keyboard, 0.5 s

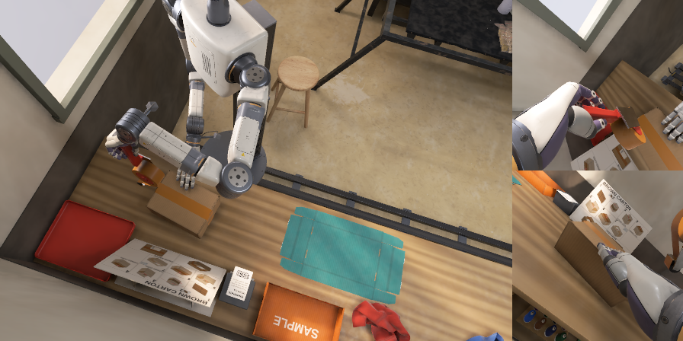R -192 1376 544, -4 95 -31, -13 -31 -94, 27, tips 55 104 74, 27 141 100, 4 152 104, -18 145 98, -40 123 85. L -359 1009 473, 9 97 -21, 88 -17 -43, 16, tips 15 -30 124, 25 -61 126, 3 -61 126, -12 -50 119, -28 -56 109. Base. Camera 2241, 6 92 38, 100 -6 0

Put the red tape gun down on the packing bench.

R> a41 f1 w19 e4 middle -1 1 -1 L> x15 thumb 1 0 -1 ring 0 1 0 B -11 16 3.5
